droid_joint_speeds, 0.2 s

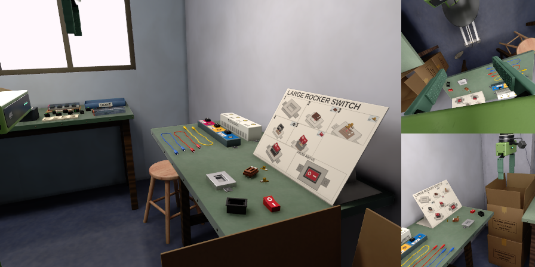R joints 8 0 147 0 34 0, 391 -45 488, 0 0 -100, 12 99 0, 104. Torso joints 816. Base. Camera 429 -996 422, 34 89 -30, 93 -36 -2

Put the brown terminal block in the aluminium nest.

[0.01, -0.01, 0.01, 0.00, 0.00, -0.01, 0.00, 0.000, -0.030, -0.001, -0.13]
